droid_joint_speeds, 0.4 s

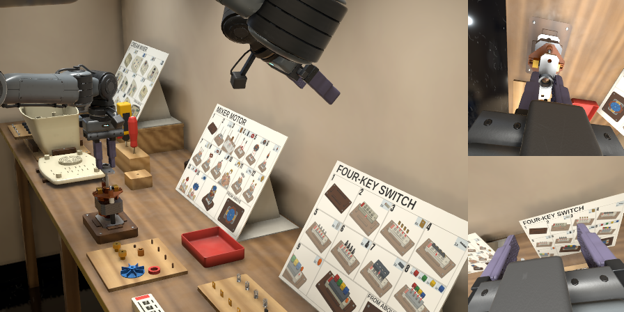R joints 28 62 -46 132 -56 -71 137, 471 -281 476, 74 -16 -65, -28 -95 -9, 94. L joints -7 -2 17 93 -2 -86 59, 369 349 190, 0 0 -100, 97 -26 0, 23. Torso joints 754. Base. Camera -417 -1061 720, 63 72 -31, 75 -66 0

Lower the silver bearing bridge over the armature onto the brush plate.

[0.00, 0.00, 0.00, 0.00, 0.00, 0.00, 0.00, 0.00, 0.00, 0.00, 0.00, -0.03, 0.00, 0.03, 0.00, 0.87, 0.000, 0.000, 0.000, 0.000]
